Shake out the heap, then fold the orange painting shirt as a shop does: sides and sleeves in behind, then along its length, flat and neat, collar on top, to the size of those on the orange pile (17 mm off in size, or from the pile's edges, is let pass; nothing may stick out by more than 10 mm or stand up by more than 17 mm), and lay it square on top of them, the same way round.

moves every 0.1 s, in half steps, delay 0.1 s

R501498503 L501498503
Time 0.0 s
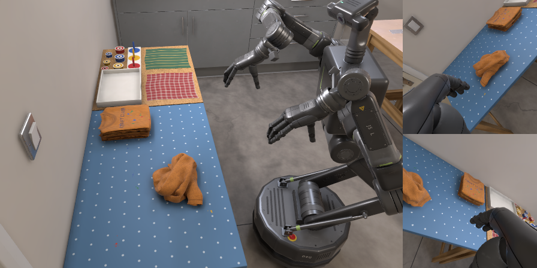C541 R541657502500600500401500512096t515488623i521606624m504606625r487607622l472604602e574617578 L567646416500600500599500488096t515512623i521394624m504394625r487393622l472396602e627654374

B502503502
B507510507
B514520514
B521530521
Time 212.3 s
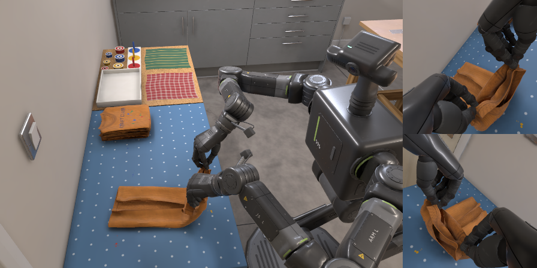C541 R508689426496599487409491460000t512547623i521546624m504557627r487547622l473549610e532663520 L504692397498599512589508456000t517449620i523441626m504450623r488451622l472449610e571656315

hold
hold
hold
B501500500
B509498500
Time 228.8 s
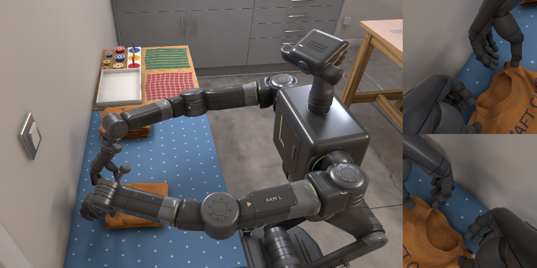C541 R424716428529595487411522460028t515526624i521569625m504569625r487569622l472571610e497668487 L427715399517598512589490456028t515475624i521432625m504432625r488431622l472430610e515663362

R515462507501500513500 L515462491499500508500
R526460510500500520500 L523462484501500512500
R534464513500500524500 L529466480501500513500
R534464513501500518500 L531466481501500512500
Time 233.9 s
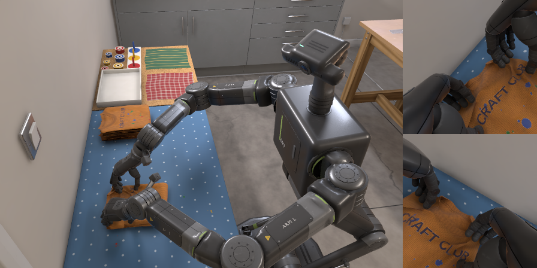C541 R438721428505598481401502485039t515520624i521574625m504574625r487575622l472576610e501676509 L439721397496599514594509468040t515480624i521426625m504426625r488425622l472423610e527669335

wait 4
R502500501 Lt500502500i500499500m500499500r500499500l500499500
L499500502t500504500i500497500m500497500r500497500l500497500
R503500503 L497500501501498498500
L497500501501496498500t500505500i500497500r500497500
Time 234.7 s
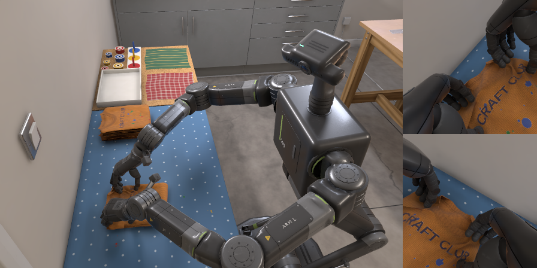C541 R438722428505598481401502485039t515520624i521574625m504574625r487575622l472576610e501676509 L439721397496599514594509468041t515481624i521425625m504425625r488425622l472422610e527669335

R502500505 L497498501500496500500t501505500m500498500r500497500l500498500
R502500505 L497500501500496500500t501506500i500498500m500497500r500496499l500498500
R504500506 L497500501500496500500t501506500i500497500m500497500l500497500
R504500506 L497500501500496500500t500506500m500497500
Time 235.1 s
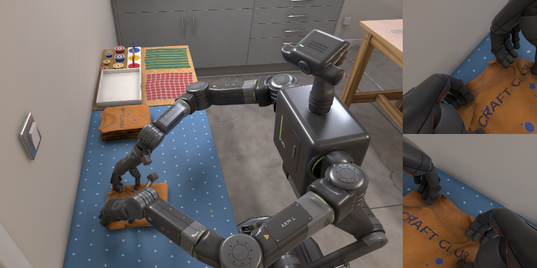C541 R438722428505598481401502484039t515520624i521574625m504574625r487575622l472576610e502676510 L438722397496599514595508471049t515486624i521422625m504421625r488420621l472419610e526669336

L497500501500496500500t500506500i500497500m500497500r500498500l501497499
R502500505i500500501m500501500 L499498502501496498500t500506501i500497500m500497500r500498501l501497499
R502500505t500499500 L500498500m500497500r500497501l500497500
R504498506m500501499 L498498499500496500500t500505500i500497500m500497500r500497500
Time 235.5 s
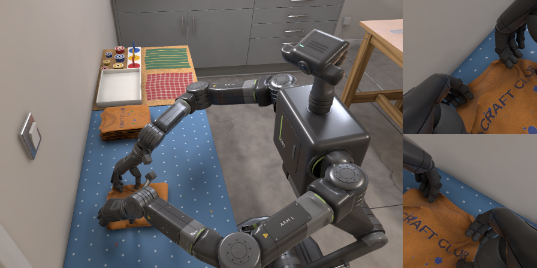C541 R439722429505598481401502485039t515520624i521574626m504574625r487575622l472576610e502676511 L438722397497599514596507473059t515492624i521418625m504418625r488418622l473415609e526669337

Lt499503500l500498500
R502500505 L500500500500498500500l500499500
Ri500500499 Lt499501500
Rm499500501 Lt500497500i499502500m500501500r500504500l500504500
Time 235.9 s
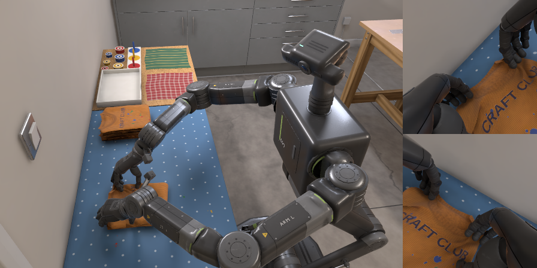C541 R439722430505598481401502485040t515519624i521574626m504575624r487575622l472576610e502676511 L437722397497599514597506475063t515494625i522416625m504416625r488415621l472413609e525669337

Rm499499501 Lt500490500i499505500m500503500r500506500l500507500
Lt500484499i499508500m500504500
Lt500485499i500508500m500505500r500504500l500504500
Lt500489499i500507500m500505500r500506500l500504500
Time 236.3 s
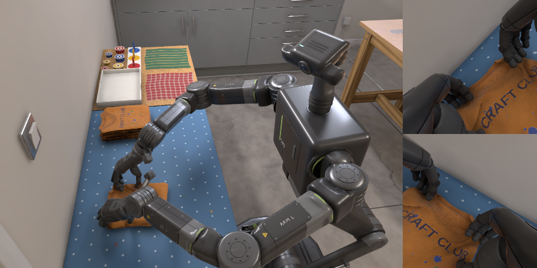C541 R439722430505598481401502485040t515519624i521574625m503574625r487575622l472576610e502676512 L437722397497599514597506475048t516483624i521422625m504419625r488421621l472420609e525669337

R502498501499500502500 Lt500495499i500505499m500506499r500508500l500507500
Rm501500500 Lt500498500m500506500r500508500l500507500
Lt499500500i500502500r500506500l500506500
Lt499501500r500504500l500504500
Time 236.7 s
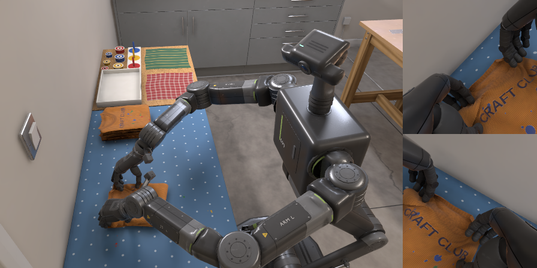C541 R439722430504598481401501485040t515519624i521574625m504574625r487575622l472576610e502676512 L437722397497599514597506475036t516478624i521428625m504425625r488429621l472427609e525669337

Lm500502500r500503500l500503500
Lt500501500r500503500l500502500
R503492499 L502490501
R503480499t500501500 L502478501l500501500
R503468499i499499500 L502468501499498502500
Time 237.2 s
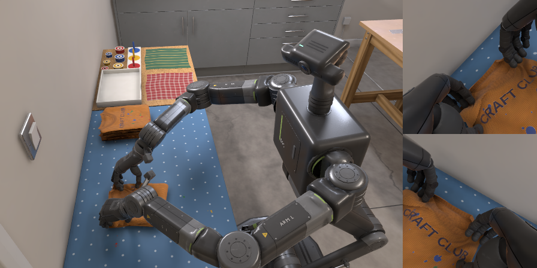C541 R439721430504598481401501485040t515519624i521574625m504574625r487575622l472576610e502676512 L437721397497599514597506475036t515479624i521429625m504428625r488433622l472431609e525669337

R503462499502500501500 L502464501i500501500
R503460499i500500501 L503462497t500502500i500499500m500499500r500498500l500499500
R505460498502498501500i501500500 L502464490501498498500t500501500r500496500l500496500
R509462495504496502500 L503468479t500505500i500493500m500494500r500489500l500489500
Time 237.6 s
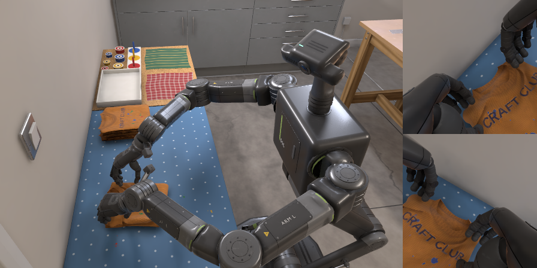C541 R439714430504598481401501485039t515520624i521574626m504574625r487575622l472576610e501673512 L437714396496599514597507476037t515480624i521429625m504427625r488433622l472431609e525666336

R510464491504494502500 L502470470500496496500t500501500i500497500m500498500r500493500l500493500
R514468489504494502500 L501472463500496496500t500502500i500497500m500498500r500494500l501495500
R516470489504494502500 L503478460501496494500t500499500i500501500m500501500r500501500l501500500
R516476489504492502500 L503484460501496494500t500496500r500501500e505486489
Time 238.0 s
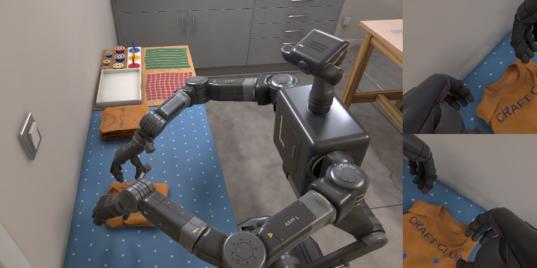C541 R441707428503599484402500481039t515520624i521573625m504574625r487575622l472576610e500670511 L437708390499599514598504479043t515482624i521424625m504424625r488424622l472422609e527663334

R515480491504492502500 L502486461499496493500t500500501r500501500l500499500
R509488495504494502500 L502490475t500497500i500502500m500501500l500501500
R505494498 Lt500501500i500501500
R502498501
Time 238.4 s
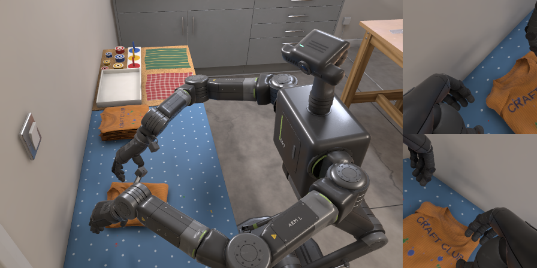C541 R443704427503599487403500476039t515520624i521574625m504574625r487575622l472576610e500668511 L437706383502599514598500481041t515481624i521425625m504425625r488425622l473422609e528661331

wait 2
L502498501
R503498503 L505498504501498503500r500502500l500502500
R501498512499496502500e503494512 L513498515500490504500t500493500i500504500m500502500
R502496521499490502500 L523500526499484508500t500497500i500503500m500503500r500503500
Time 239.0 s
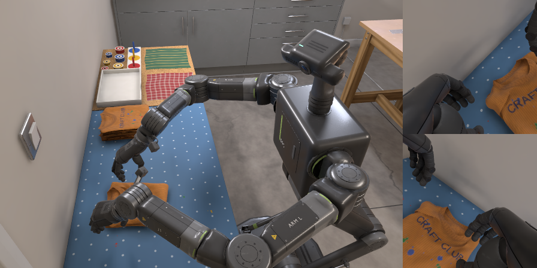C541 R443704427503599487403500476039t515520624i521574625m504574625r487575622l472576610e500668511 L438706384501599514598501482040t515481624i521426625m504426625r488426622l473424609e528661331

R504496526500486500500 L531502534498480510500t500495500i500503500m500501500r500503500l500503500
R503496528498486499500 L534506537500478511500t500501500l500502500
R502496529498486499500 L534510537500478511500t500497500i500504500m500504500r500504500l500504500
R501496531500488500500 L531514534500480511500t500497500i500505500r500505500l500504500
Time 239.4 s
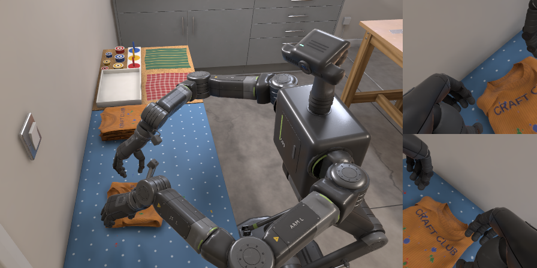C541 R443704433504599486406499467039t515520624i521574625m504574625r487575622l472576610e502667516 L443707391492599513600508497033t515476624i521430625m504427625r488429622l473427609e530661329

R502496529500490500500 L526516529500484509500r500505500l500504500
R503496528500492500500 L519518522499488506500t500497500i501505500m500504500r500505500l500505500
R502496525 L510522511499492502500t499497500m500504500r500504500l500505500
R502496521500498500500 L506524505t499497500i500503500m500504500e498508505
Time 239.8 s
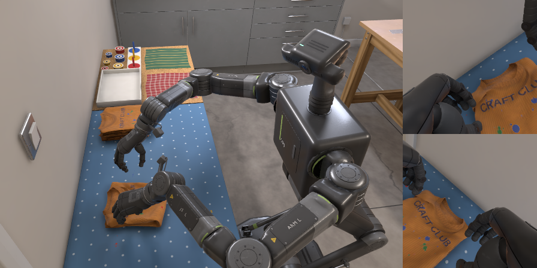C541 R443703439505599487408499460039t515520624i521574625m504574625r487575622l472576610e504667522 L448712396485598511599514508024t516473624i521436625m504433625r488435622l472432610e529665330

R503494519 L504530502t500496500m500504500e499510502
R504494515 L503532499t501495499i500504499m500501500e501516503
R504494511 L503532499t500501500i500501500e501518503
R501494507 L500522500t500498500i500501500m500501500r500502500l500502500
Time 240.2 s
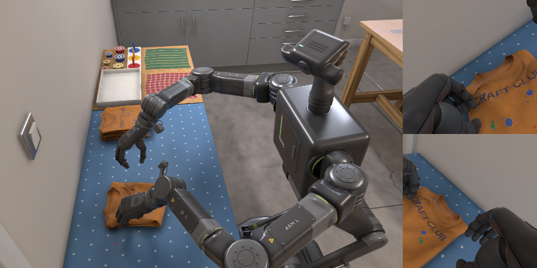C541 R444703443505599487408499460039t515520624i521574625m504574625r487575622l472576610e505667525 L448718396486598511599514509016t515468624i521439625m504437625r488437622l472435610e529667331

R502498505 L503514499t501490497i500505499m500503499r500505500l500505500
Lt500499500i500499500m500501500r500499500l500500499
Lt500497500i500502500m500501500r500504500l500504500
Lt500495499i500503499m500502500l500503500
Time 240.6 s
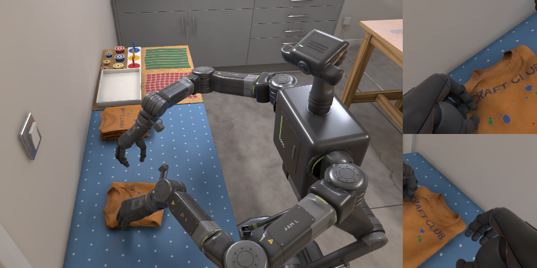C541 R444702444505599487408499460039t515520624i521574625m504574625r487575622l472576610e506667526 L448721396485598511599514509010t516464623i521441625m504438625r488439622l472438609e529669331

hold
L500498500t500497499i500503499r500503500l500503500
R501498498 Lt499502501i500500501
Lt499504501i500499501r500502500
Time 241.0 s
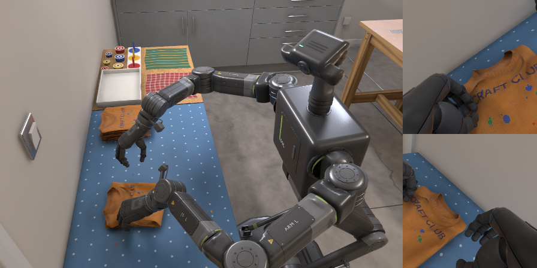C541 R444702443505599487408499460039t515520624i521574625m504574625r487575622l472576610e506667526 L448721396485598511599514509003t516460622i521444624m504440625r488443622l472441609e529669331

Lt499504502l500501500
Lr500502500l501502500
Lt500503501
Lt500501500
L503500499t500501500r500501500l500501500
Lt500501500
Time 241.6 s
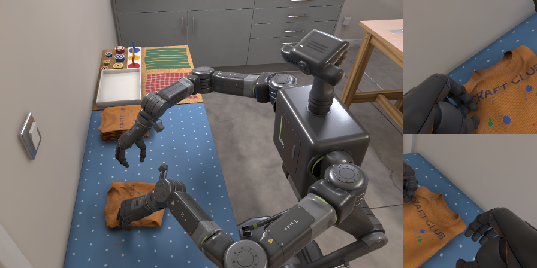C541 R443703443505599487408499460039t515520624i521574625m504574625r487575622l472576610e506667526 L448721396485598511599514509007t515464624i521444625m504440624r488446622l473444609e529669331

L503502499m500500501
L503502499
L503502499
hold
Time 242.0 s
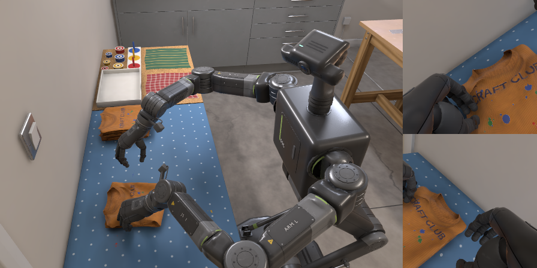C541 R443703443505599487408499460039t515520624i521574625m504574625r487575622l472576610e506667526 L448722396485598511599514509007t516464623i521444625m504440625r488447622l473445609e529669331

L502502501t499502501
hold
hold
L503500499
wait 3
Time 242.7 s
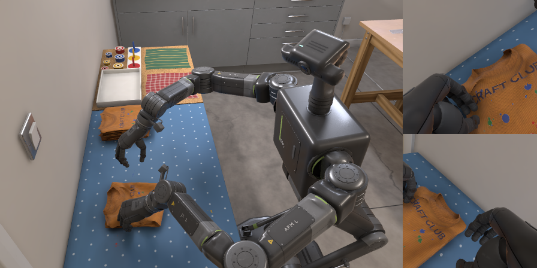C541 R443703443505599487408499460039t515520624i521574625m504574625r487575622l472576610e506667526 L448722396485598511599514509007t515463624i521443625m504440625r488447622l473445609e529670331

Li500499501r500499500l500499500
L500500500t500503501i500498501m500499500r500496500l500496500
L498500499501500498500t500507501i500493501m500495500r500489500l498489500
Lt499504501i500496500m500498500r500492500l500494500
L498500499499502497500t499510500i500492500m500493500r500491500l500493500
L498500499500502496500t499507500i500497499m500497500r500498500l501498500
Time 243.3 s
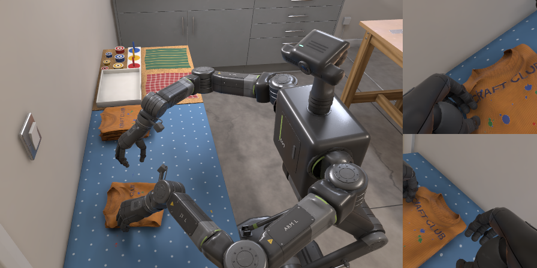C541 R443703443505599487408499460039t515520624i521574625m504574625r487575622l472576610e506667526 L448722396486598511599513509012t516465624i521439626m504438625r488438622l471437609e529670332

L498500499t499513500i500491500m500491500r500494500l501493500
L498500499501500498500t499510501i500495500m500495501r500498500l500496500
L498500499499500497500t499513501i500491501m500491501r500495500l500494500
L498500499499500497500t499513501i500493500m500493501r500496500l500496500
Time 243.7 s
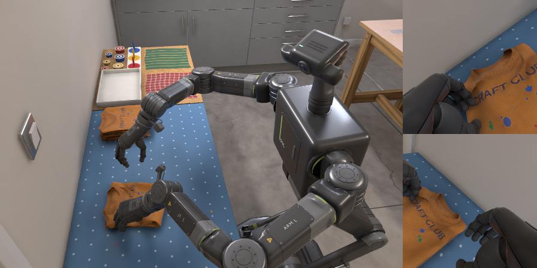C541 R443703443505599487408499460039t515520624i521574625m504574625r487575622l472576610e506667526 L447722396488599511599511508025t515472623i521432625m504432625r488433622l473431609e528669332

L498502499501500498500t499513501i500493500m500492501r500495500l500495500
L498502499502500496500t499513500i500494499m500493500r500496500l500496500
L498502499t499511500i500496500r500497500l500497500
L498502499499500497500t499513500i500495500m500494500r500496500l500496500
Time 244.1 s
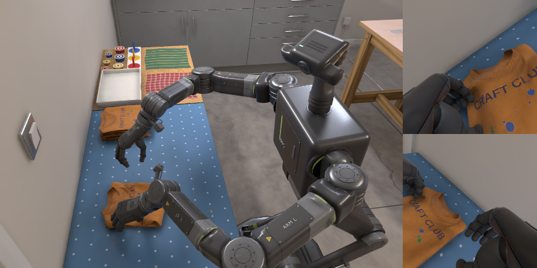C541 R443703443505599487408499460039t515520624i521574625m504574625r487575622l472576610e506667526 L446722396490599511599509508040t515480624i521425625m504425625r488428622l472426610e528669333

L498502499
L498502499t499507500i500496500m500496500r500499500l500499500
L496500498501500498500t500502500i500498500m500499500r500499500l500499500
L496500498t500501501m500499500r500496500l500496500
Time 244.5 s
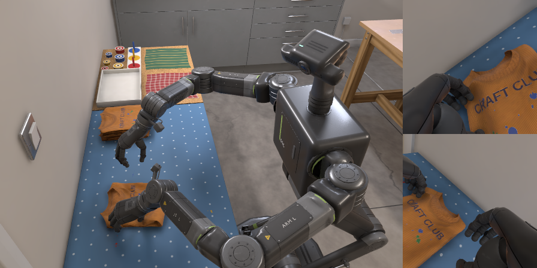C541 R443703443505599487408499460039t515520624i521574625m504574625r487575622l472576610e506667526 L445722396492599511599507508051t515487624i521421625m504420625r488424622l472423610e527668334

L496502500i500499501r500494500l500494500
L496500500500500500500t500502500i500497500m500497500r500493500l500494500
R501498498 L495502498t500503500i500496500m500496500r500495500l500495500
L495502498i500496500m500496500
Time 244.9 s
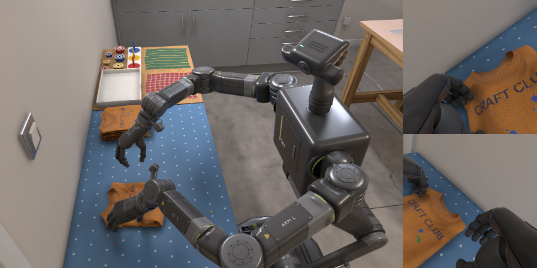C541 R444702443505599487408499460039t515520624i521574625m504574625r487575622l472576610e506667526 L444722396493599511599506508054t515488624i521420625m504420625r488419622l472417610e527668335

Li500496500m500497500
L500500500500500500500m500497500
Li500498500
hold
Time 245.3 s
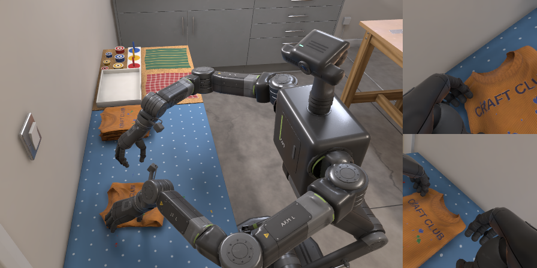C541 R443703443505599487408499460039t515520624i521574625m504574625r487575622l472576610e506667525 L443722396493599511600506508060t515491624i521416625m504416625r487417622l472414610e526668336

Lt499499500m500501500
Lt500497500i500501500m500500501r500502500l500502500
Lt500492500i500504500m500502500r500504500l500504500
R503494497 L501494498t500488500i500506500m500503500
R506490496501500503500 L501482498t500488499i500506500r500503500l500503499
R509486495 L503470499t500493500m500503500r500504500l500503500
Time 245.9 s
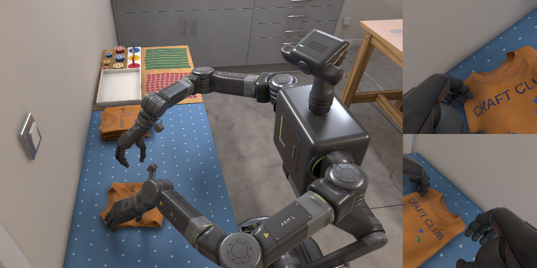C541 R443702443505599487408499460039t515520624i521574625m504574625r487575622l472576610e506667525 L443722396494599511600505508054t515486624i521418625m504416625r487420622l472418610e526668336

R509486495500500504500 L502460501i500503500m500504500r500505500l500505500
R510484493500500504500 L503458499i500502500m500504500r500505500l500505500
R510484491500500504500 L503458497500502500500t500508500i500497500m500500501r500496500l500496500e499474497
R510486491500498504500 L504456495500508500500t500511500i500494500m500496500r500492500l500491500
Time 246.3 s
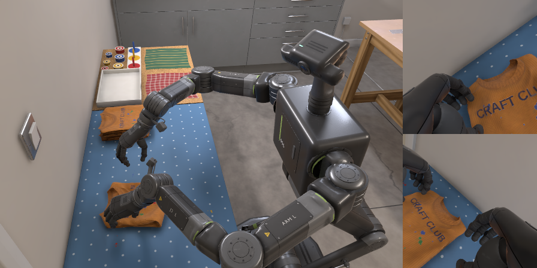C541 R445700442502599487408497460039t515520624i521574625m504574625r487575622l472576610e506666526 L443715396493599511600506508042t515479624i521423625m504421625r488425622l472423609e526665335

R510490493 L504466495500510500500
L503484497
hold
Lr500499500
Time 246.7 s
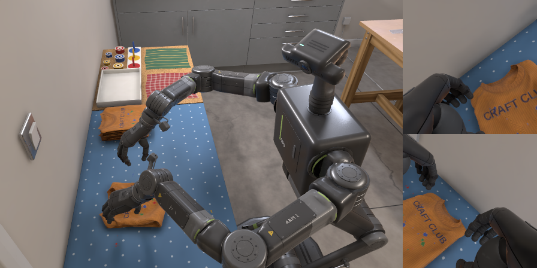C541 R446698441501599487409495459039t515520624i521574625m504574625r487575622l472576610e506666526 L443709395494599511600506503057t515489624i521417625m504417625r487417622l472414609e527661333

Lt502499500i500498500
Lt522489500i501484498m500491501r500497500
Lt547464490i503464491m500476501r499485500l498494498
Lt553441473i504454482m500445489r497465494l494483493
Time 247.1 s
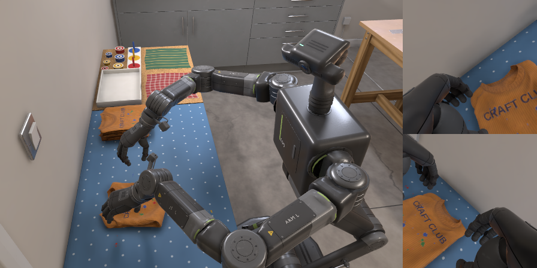C541 R446698441501599487409495459039t515520624i521574625m504574625r487575622l472576610e506666526 L443709395494599511600506503060t527485625i522408625m504412626r487415622l472414609e527661333

Lt530428458i504459477m500443479r496448480l491474486
Lt497436457i503474481m501457477r496459480l491471479
Lt484461472r498475483l494480483
Lt485483490i501494494m500493493r499490491
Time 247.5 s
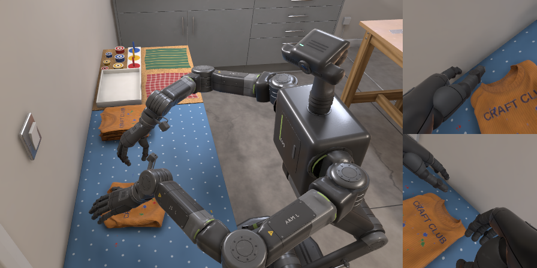C541 R446698441501599487409495459039t515520624i521574625m504574625r487575622l472576610e506666526 L443709395494599511600506503036t569406580i526360601m504350606r483362604l462384593e527661333

Lt491495498r499495495l499496495
Rt502500500i500503500 Lt496498500l499498498
Rt522508500i500516500m499509502r500503500 Lr500499499
Rt545531489i502537495m499526503r499515502l498507499
